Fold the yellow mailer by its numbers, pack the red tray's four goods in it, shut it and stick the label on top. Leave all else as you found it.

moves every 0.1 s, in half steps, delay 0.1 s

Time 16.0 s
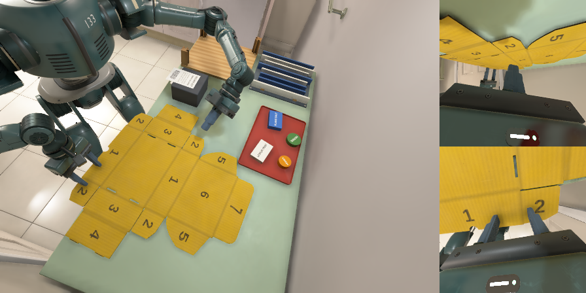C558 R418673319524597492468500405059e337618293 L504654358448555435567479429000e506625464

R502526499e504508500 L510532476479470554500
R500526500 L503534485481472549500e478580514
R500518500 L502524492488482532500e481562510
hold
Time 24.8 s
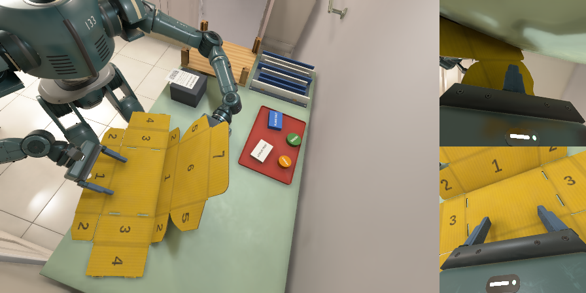C558 R440667317578561489486499401099e328626296 L497656336449527418585499447000e503638453

hold
hold
hold
R488478461503520514460 L516500550501498490500
R473460421506540528460 L532498601502496478500
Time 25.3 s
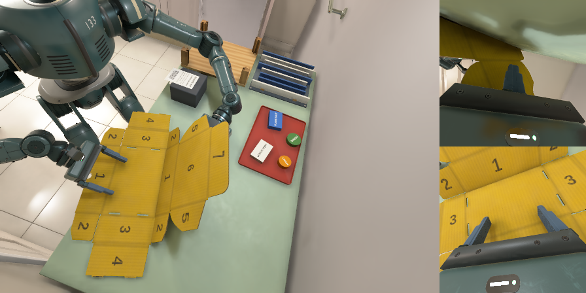C558 R440667316577562488485500401097e328625296 L497656337450528418585499447000e504637457

R465464403506548536460 L540496628502492474500
R464486397507550537460 L529492621503496471500
R464500388508552539460 L489476585508510464500
R462502389508552536460 L445458546512526459500
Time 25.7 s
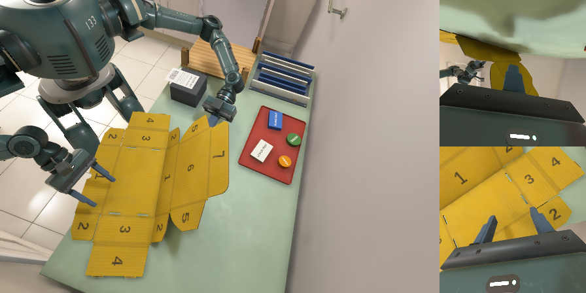C558 R432662296552580469452497412061e333620294 L504655361459538417585483450000e501630479

R462502389508550536460e540480490 L421450522516534457500
R464506392507546535460 L418448522516536455500
R471522404503530523461 L418450517515534456500
R478544421 L416456505515534456500e517458459
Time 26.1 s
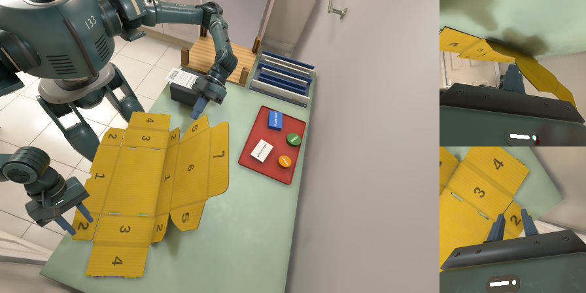C558 R425663274519591463428488432025e340617292 L488645367457560432562465430000e503621478

R485546451 L422472474515534456500e523458421
R492536486 L431492444515536453500
R494518519 L445510423515534456500
R489506538 L451516415515534456500
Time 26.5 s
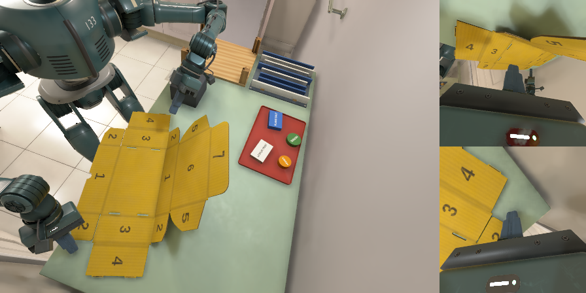C558 R422671266516591463426486434000e339620293 L473641360466579449530458414000e507613456

R475500555 L455522413515534456500
R464500567 L458524414515534456500
R457500576 L461534416515534456500
R460502577 L468546420513532457500e450472379
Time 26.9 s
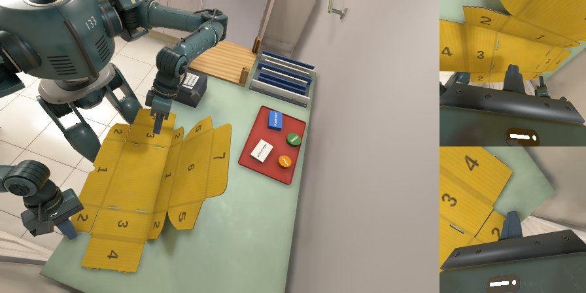C558 R416671278517591462426486434000e332620294 L464645342483592465494464407000e501607426

R468502563 L481564431511528462500
R477502549 L490570444509522470500
R487500530 L496552468505514484500
L501520488
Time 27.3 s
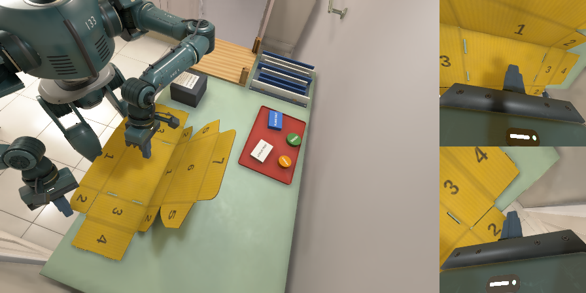C558 R410671290517591462426486434000e328620295 L460658329502597474469476408000e493606410

hold
hold
R469490526521512493500 L501516493500498500500
R442482557542522486500 L502530487500496500500
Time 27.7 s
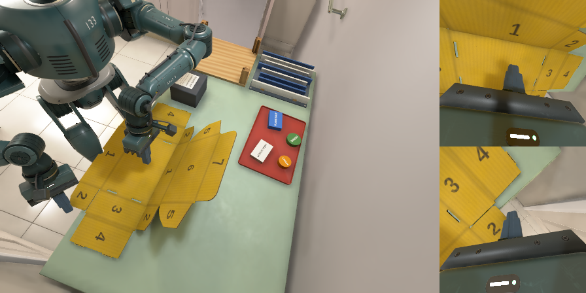C558 R410671291516592464426487434000e326619296 L460659328502597474468476408000e493607409

R454490587552528483500 L501536486500494500500
R491506609555528484500 L504534486
R521518618555528484500e498502501 L506534490
R532524610552528483500e505506497 L501534497
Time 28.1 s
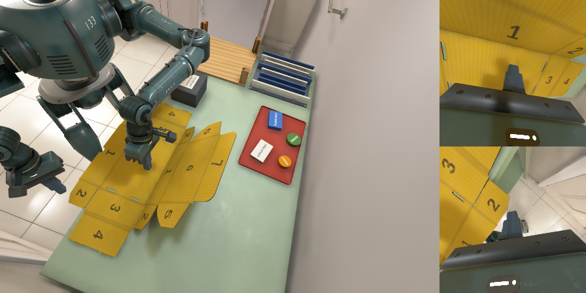C558 R404670311524597495415519451000e317618300 L461667325503597474471476407000e492611407

R530536568532518480500e501508502 L499530498
R526546522509510479500 L500530500
R522550499497506477500 L500518500
R520548496495504478500 L500518500
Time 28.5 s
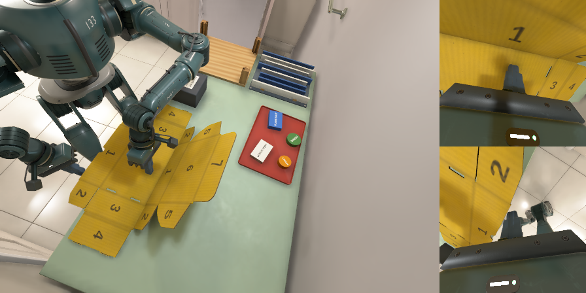C558 R410677322538592508414539466000e316620300 L461671325503596473471475408000e492613407

R511532496497502486500
hold
R502506499500500500500
hold
